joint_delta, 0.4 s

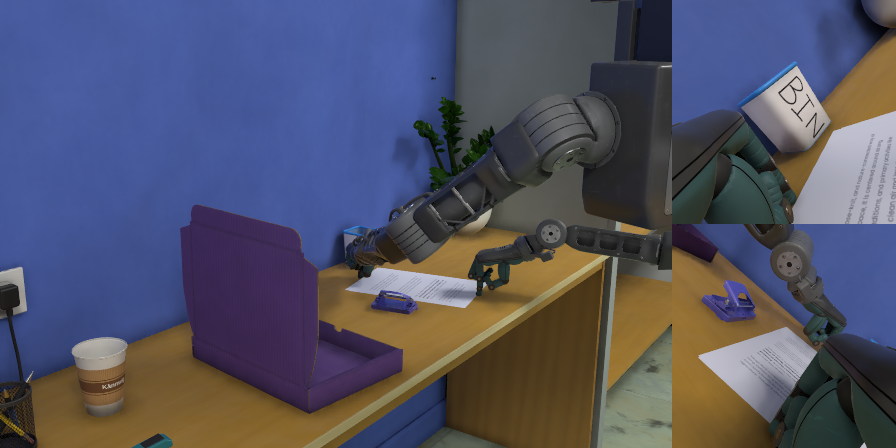R joints 11 20 -39 98 37 -39 -17, 502 7 761, 22 26 -94, 61 72 34, 0, tips 21 43 81, 18 45 124, 6 43 74, -10 40 66. L joints 46 23 -58 51 25 -11 29, 758 189 759, 43 -12 -89, -86 26 -45, 0, tips 21 -44 80, 16 -53 126, 6 -43 74, -10 -40 66. Torso joints 338. Base. Camera -901 1185 1374, 85 -47 -24, -49 -87 -1

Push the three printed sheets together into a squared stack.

R505495498491500500499500t500500500i499505501m500500500r500500500 L495500504505496497501500t500500500i501506498m500500500r500499500 B500500500
